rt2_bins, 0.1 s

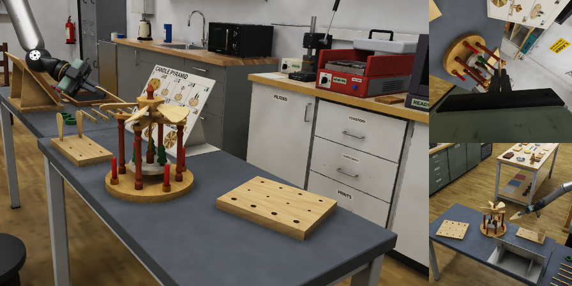R 383 -548 237, 65 -66 -38, 64 19 75, 3. Base. Camera -87 -1744 494, 58 75 -31, 80 -60 5

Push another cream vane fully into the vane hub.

0 129 122 129 123 120 117 255 128 128 128
